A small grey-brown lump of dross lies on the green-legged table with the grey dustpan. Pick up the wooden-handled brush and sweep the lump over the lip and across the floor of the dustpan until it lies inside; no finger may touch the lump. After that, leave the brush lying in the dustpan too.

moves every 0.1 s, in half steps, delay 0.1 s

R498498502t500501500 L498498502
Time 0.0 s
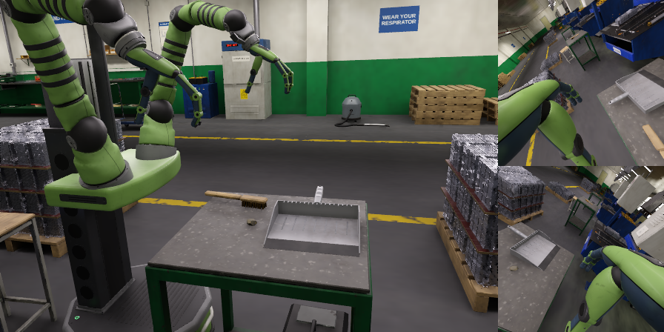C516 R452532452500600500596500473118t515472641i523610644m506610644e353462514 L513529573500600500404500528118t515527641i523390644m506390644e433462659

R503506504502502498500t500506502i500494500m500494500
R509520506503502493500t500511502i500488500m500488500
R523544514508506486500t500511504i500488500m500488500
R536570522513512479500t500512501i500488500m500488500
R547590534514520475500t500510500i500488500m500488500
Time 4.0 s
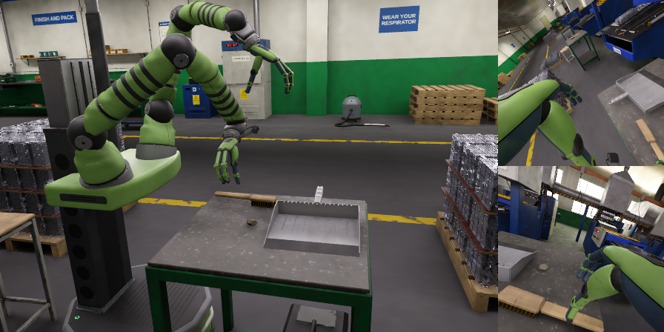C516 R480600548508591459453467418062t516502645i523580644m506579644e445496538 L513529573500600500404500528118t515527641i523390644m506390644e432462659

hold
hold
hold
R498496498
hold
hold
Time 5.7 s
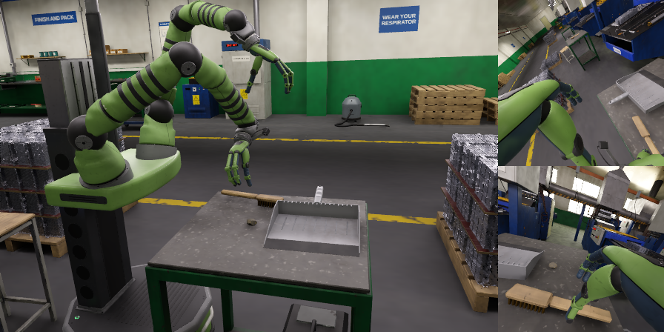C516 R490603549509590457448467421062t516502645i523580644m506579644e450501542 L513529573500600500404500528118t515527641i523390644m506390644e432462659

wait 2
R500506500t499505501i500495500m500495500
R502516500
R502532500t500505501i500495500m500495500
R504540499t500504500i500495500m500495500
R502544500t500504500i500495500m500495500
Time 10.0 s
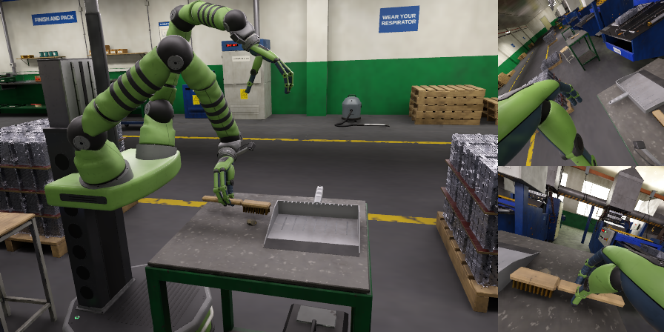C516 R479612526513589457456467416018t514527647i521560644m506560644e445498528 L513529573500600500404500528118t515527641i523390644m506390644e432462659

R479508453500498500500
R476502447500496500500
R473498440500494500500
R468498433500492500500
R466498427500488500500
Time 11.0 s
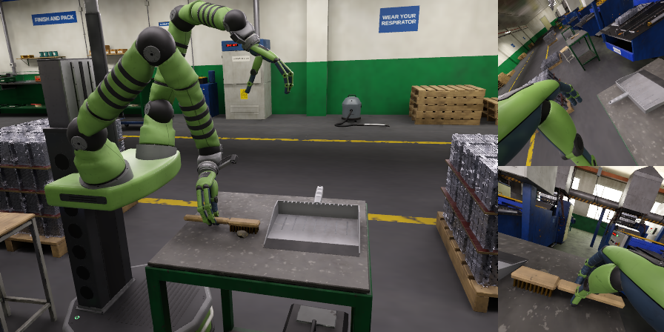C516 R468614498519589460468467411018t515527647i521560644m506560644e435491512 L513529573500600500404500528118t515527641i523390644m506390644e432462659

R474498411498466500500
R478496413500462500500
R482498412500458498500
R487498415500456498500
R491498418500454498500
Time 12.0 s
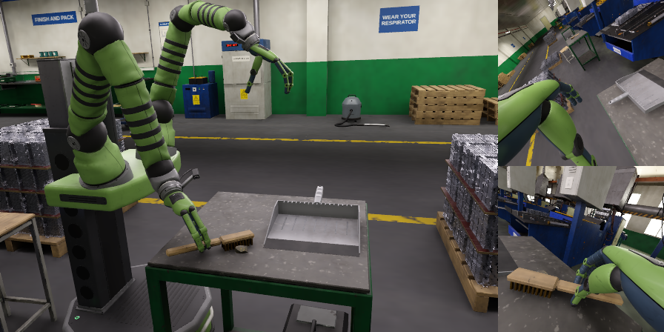C516 R465614462539589478527466410018t515527647i524560644m506560644e407484490 L513529573500600500404500528118t515527641i523390644m506390644e432462659

R528496428500454498500
R534496427500452498500
R542496429500452498500
R548496430500454498500
R557496433502456498500
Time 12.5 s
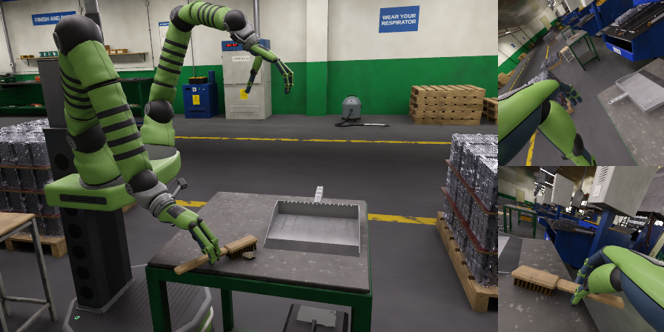C516 R471614447544589493557466425018t515527648i522560644m505560644e398487481 L513529573500600500404500528118t515527641i523390644m506390644e433462659

R564496436502460500500
R571496441500464500500
R576496446500468498500
R577496452500474498500
R580494457500478498500
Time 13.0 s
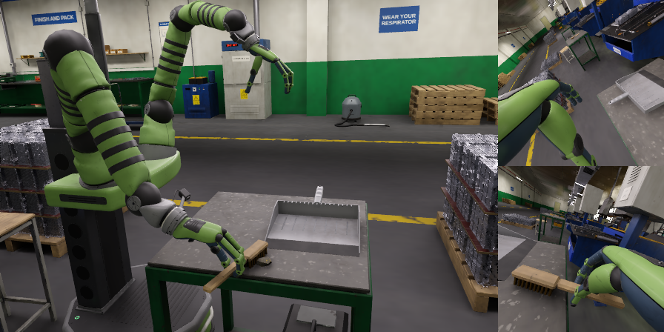C516 R485615434544590507577467445018t516527648i522560644m505560644e396496472 L513529573500600500404500528118t515527641i523390644m506390644e432462659

R583494463500484498500
R584494469500486498500
R584496471500490498500
R584496473
R583496477500496498500
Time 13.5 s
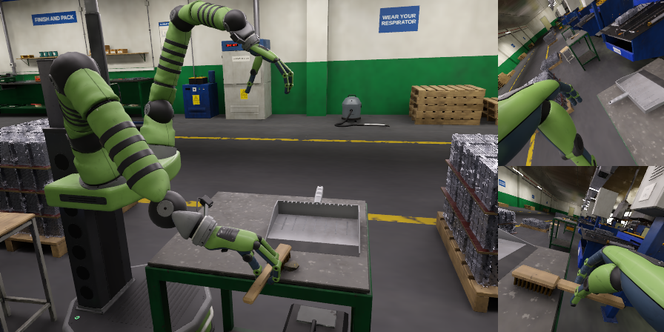C516 R503615425543589513584467456018t516527648i522560644m505560644e401508465 L513529573500600500404500528118t515527641i523390644m506390644e432462659

R580496480
R572496483
R565494486
R547488489
R531478492500502500500
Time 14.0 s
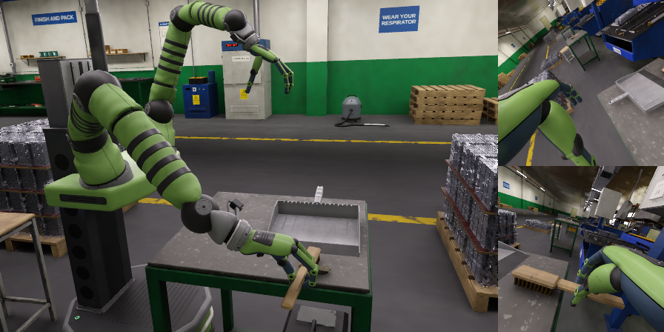C516 R520615421543589515584467458018t516527648i522560644m505560644e412518466 L513529573500600500404500528118t515527641i523390644m506390644e432462659

R512466498501508504500
R500454502503516508500t504538494m500485493
R493454507506526513500
R490462510511532516500
R490472510511540516500
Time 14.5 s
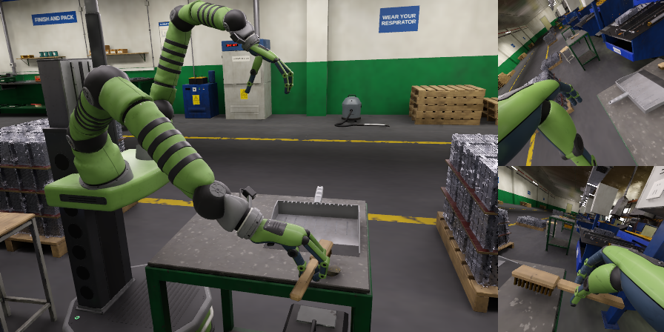C516 R524608420540591513582471450018t516527648i522560644m506560644e416513470 L513529573500600500404500528118t515527641i523390644m506390644e432462659

R490478510511542514500
R488486510508546511500e512466532
R488492512505546507500e486482501
R486498513503546504500e460498471
R488498512500546500500e464504470
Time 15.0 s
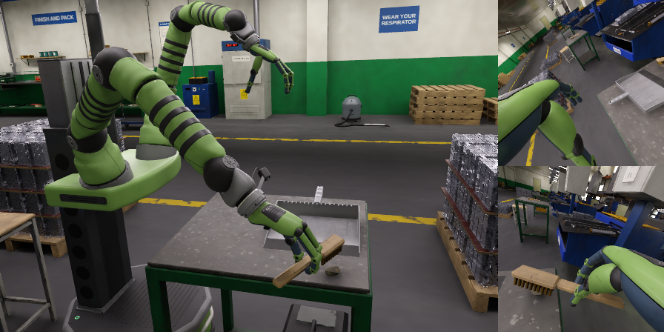C516 R522605421535593508564483425018t516527648i522560644m506560644e418504478 L513529573500600500404500528118t515527641i523390644m506390644e432462659

R488498512498546498500e483504487
R490500514495546497500
R490502514491546497500t503538493
R492504514489546498500
R494506513487544498500
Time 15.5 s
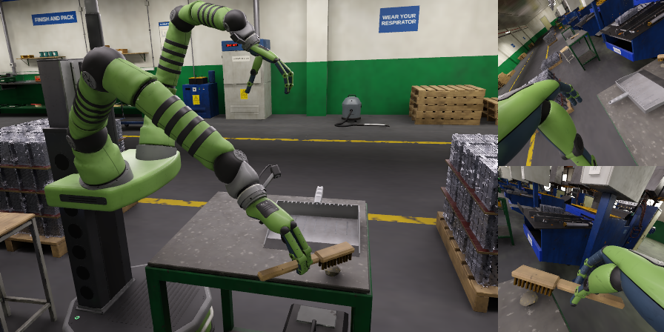C516 R519605422536593494533481408018t515526647i522560644m506560644e414504475 L513529573500600500404500528118t515527641i523390644m506390644e432462659

R494508513486544499500
R494508511484542499500
R496508511484540499500
R497508509486532501500
R497506507490522500500
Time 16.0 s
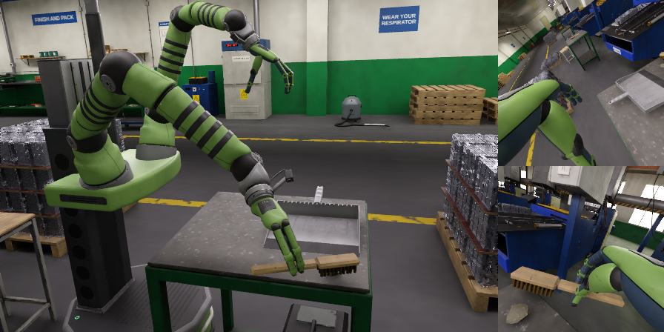C516 R518607423532591473502471404018t515527646i522561644m506560645e423507480 L513529573500600500404500528118t515527641i523390644m506390644e432462659

R497500505494512499500
hold
R500496502498500500500
hold
hold
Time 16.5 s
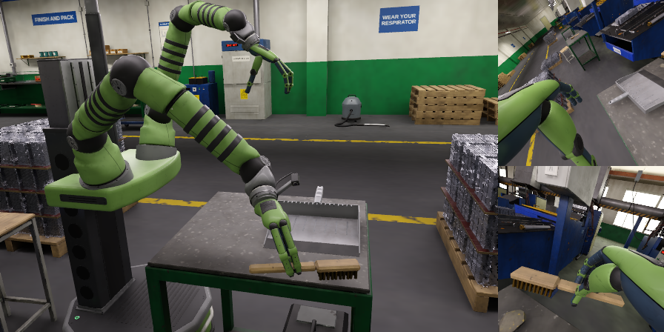C516 R518608424529589465492466406018t515527646i522561644m506560645e427510482 L513529573500600500404500528118t515527641i523390644m506390644e432462659

R498496502
hold
hold
R499496504
hold
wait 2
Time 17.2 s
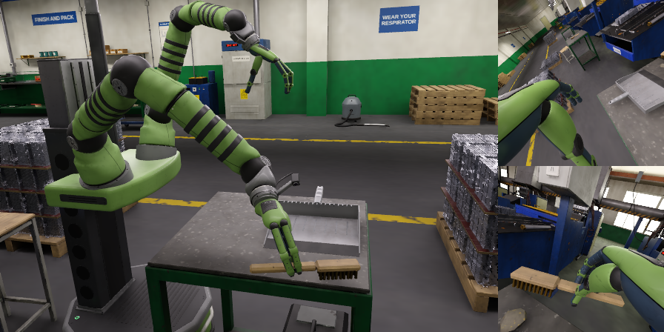C516 R518608424529589465492466406018t515527646i522561644m506560645e427510482 L513529573500600500404500528118t515527641i523390644m506390644e432462659

R497502505500504500500
R497510509498506500500
R499522518496510499500
R498528525494512499500
R500528535494512499500
R501520540496510501500
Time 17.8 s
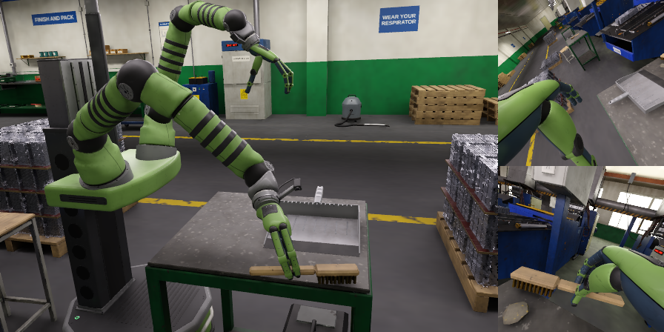C516 R518612427527588462486464408018t515527646i522561644m506560645e430512483 L513529573500600500404500528118t515527641i523390644m506390644e432462659

R503510548498508500500
R504502554498510500500
R507498560500510500500
R509498563500512500500
R509498563500510500500
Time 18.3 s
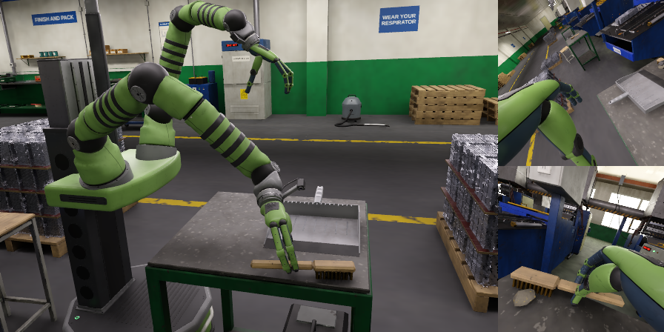C516 R518614437524588459480463409018t515527646i522561644m506560645e435514488 L513529573500600500404500528118t515527641i523390644m506390644e432462659

R512496565500508500500t504538495m499483492
R512496565500506500500
R513496563e522508520
R513496563e520508521
R513496561e518506521
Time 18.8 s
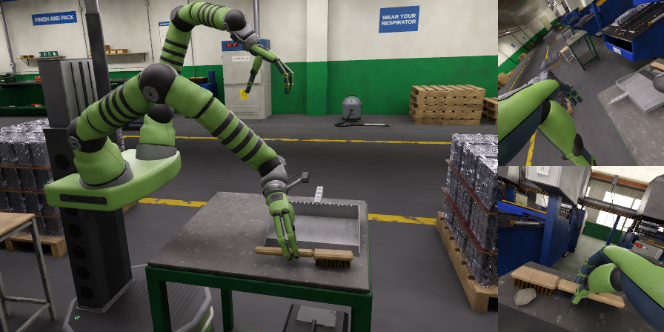C516 R521614451522588457475463411018t515527647i522560644m505560644e440515493 L513529573500600500404500528118t515527641i523390644m506390644e432462659

R513492563500498500500e516502523
R515488562500496500500
R515488562500492500500
R515492560500488500500
R513496563500484500500
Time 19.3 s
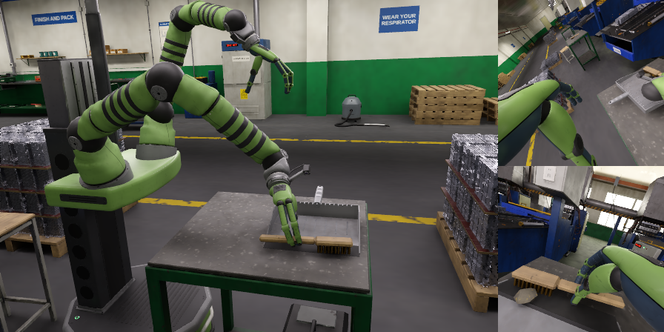C516 R525613465523588458477463410018t515527647i522560644m505560644e443514498 L513529573500600500404500528118t515527641i523390644m506390644e432462659

R513498561500480500500
R513500561500474500500
R512500555500470498500
R511500547500466498500
R509498537500464498500
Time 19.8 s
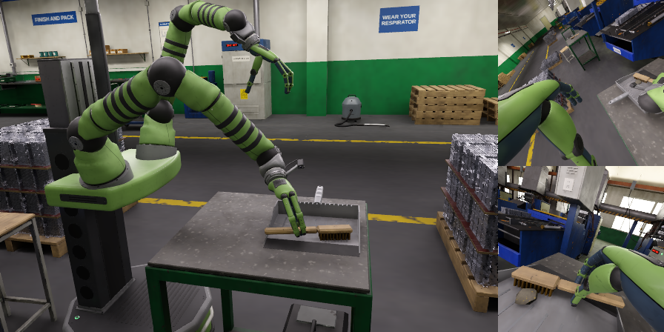C516 R528613478530588462494462408018t515527647i522560644m505560644e444511502 L513529573500600500404500528118t515527641i523390644m506390644e432462659

R508498523500468500500
R508500509500476500500
R506500499500486500500
R504502497
hold
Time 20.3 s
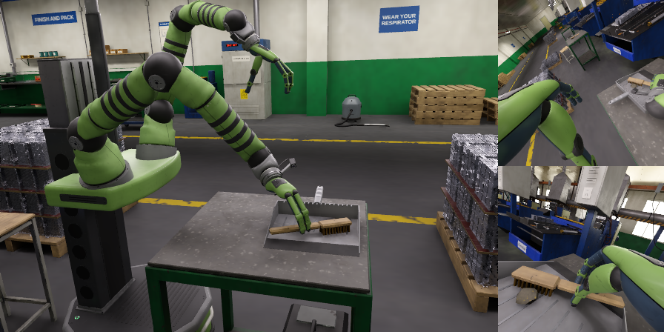C516 R531614481537588469512462408018t515527647i522560644m505560644e442508501 L513529573500600500404500528118t515527641i523390644m506390644e432462659

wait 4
R498496500t502519499i499487496m500492497
Rt500499500i500499500m500499500
R498492500i500501500m500501500
R498490500t500499500i500502500m500502500
R498484502t500499500i500502499m500502499
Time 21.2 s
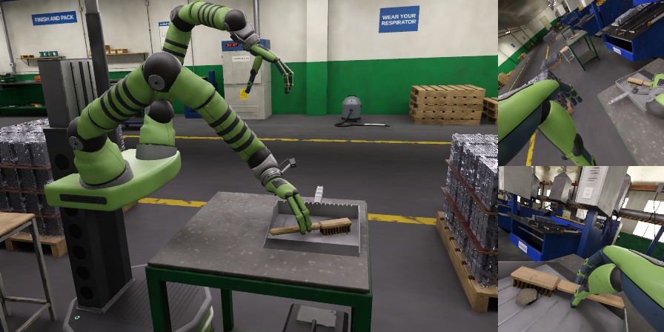C516 R531614481537588469512462408022t515524647i522562645m505561645e441508501 L513529573500600500404500528118t515527641i523390644m506390644e432462659

R498476502t500498500i500502499m500502499
R494460503t500490500i500508499m500507499
R492446503t500484499i500512500m501512500
R485428507t500481498i500515500m501515500e467456496
R477416510i500509500
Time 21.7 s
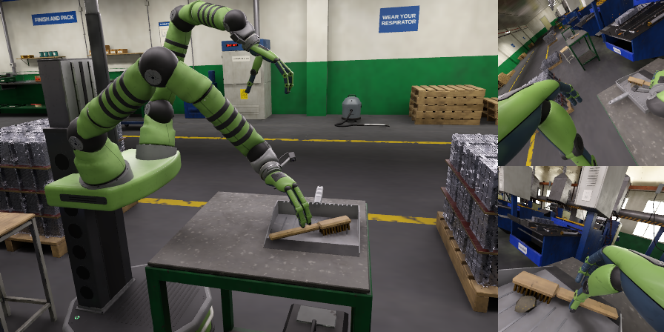C516 R530607481537588469512462408040t514515647i523571644m505570644e439504501 L513529573500600500404500528118t515527641i523390644m506390644e432462659

R464404513
R453398519
R443396524
R434400528
R428408527
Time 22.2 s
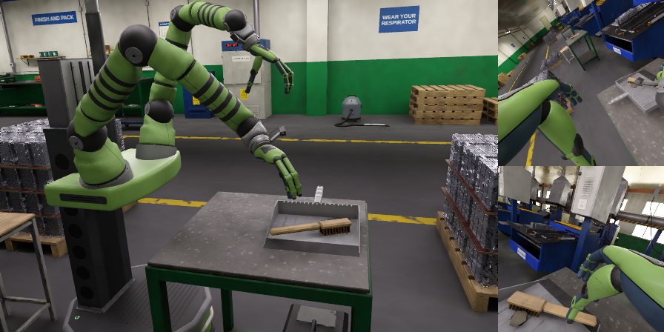C516 R523587484537587469512462408063t514502645i523579644m506580644e427490502 L513529573500600500404500528118t515527641i523390644m506390644e432462659

R428418527
R440436525
R457456518
R475478511
hold
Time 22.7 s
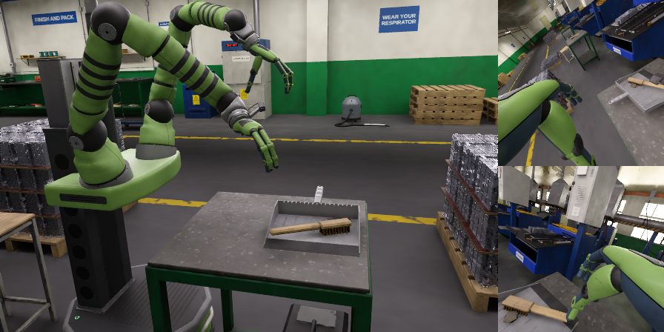C516 R509571490537587469512462408063t514502645i523579644m506580644e411477504 L513529573500600500404500528118t515527641i523390644m506390644e432462659

R496496503
hold
hold
hold
hold
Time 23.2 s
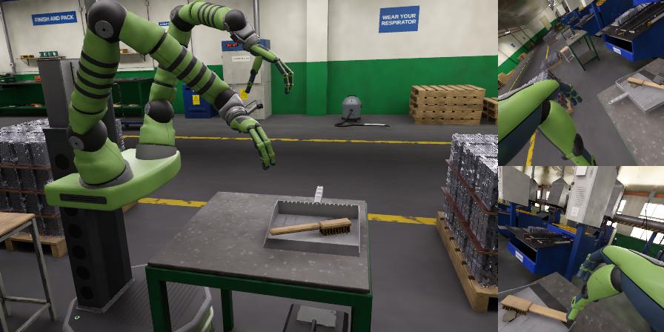C516 R508570490537588469512462408063t514502645i523579644m506580644e410476505 L513529573500600500404500528118t515527641i523390644m506390644e433462659

hold
hold
hold
hold
hold
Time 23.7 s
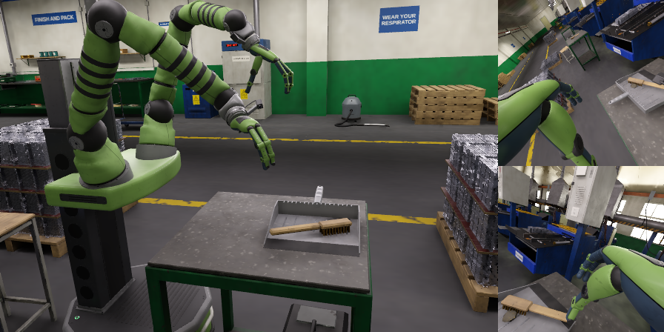C516 R508570490537588469512462408063t514502645i523579644m506580644e410476505 L513529573500600500404500528118t515527641i523390644m506390644e432462659

hold
hold
hold
hold
hold
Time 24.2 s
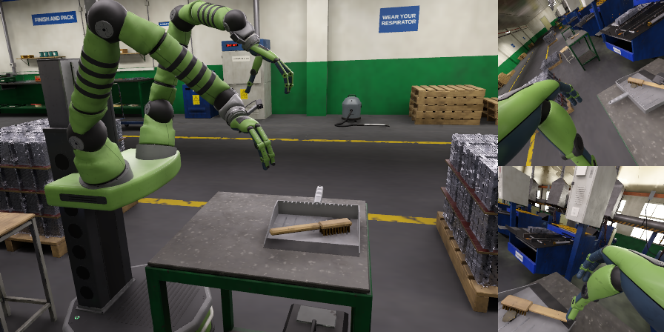C516 R508570490537588469512462408063t514502645i523579644m506580644e410476505 L513529573500600500404500528118t515527641i523390644m506390644e432462659

done
